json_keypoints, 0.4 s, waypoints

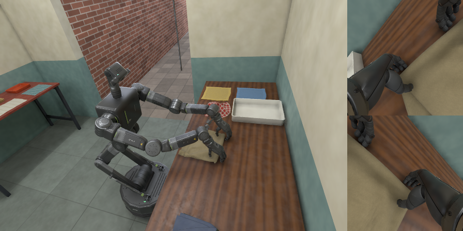R 680 -55 22, -14 -1 -99, 99 7 -14, 54, tips 15 12 125, 21 81 125, 4 81 125, -13 82 121, -28 84 109. L 697 139 22, -14 3 -99, -96 24 14, 53, tips 15 -13 125, 21 -81 125, 4 -81 125, -13 -81 122, -27 -84 110. Base. Camera 802 -897 986, -33 75 -58, 94 31 -13
{"right": {"points": [696.6, -53.6, 140.9, 643.3, -57.7, 27.2, 716.5, -52.6, 16.9], "thumb": [14.8, 12.2, 124.6], "index": [21.1, 81.3, 125.2], "middle": [3.5, 81.2, 125.2], "ring": [-12.9, 82.0, 121.4], "little": [-27.8, 83.9, 109.3]}, "left": {"points": [713.4, 135.4, 140.7, 661.8, 148.2, 27.1, 732.3, 130.6, 16.8], "thumb": [14.8, -12.7, 124.6], "index": [21.3, -80.9, 125.4], "middle": [4.1, -81.3, 125.3], "ring": [-12.6, -81.4, 121.8], "little": [-27.2, -83.9, 109.6]}, "base": [0.0, 0.0, 0.000]}

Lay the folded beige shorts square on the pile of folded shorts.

{"right": {"points": [695.6, -53.4, 135.6, 642.4, -57.6, 21.9, 715.5, -52.4, 11.6], "thumb": [14.8, 12.7, 124.5], "index": [21.0, 80.7, 125.2], "middle": [3.6, 80.5, 125.2], "ring": [-12.8, 81.4, 121.4]}, "left": {"points": [712.3, 135.7, 134.7, 660.3, 148.6, 21.1, 731.4, 130.9, 10.6], "thumb": [14.8, -12.5, 124.6], "index": [21.2, -81.1, 125.4], "middle": [4.2, -80.5, 125.3], "ring": [-12.6, -81.6, 121.8], "little": [-27.1, -83.8, 109.6]}, "base": [0.1, 0.0, 0.000]}
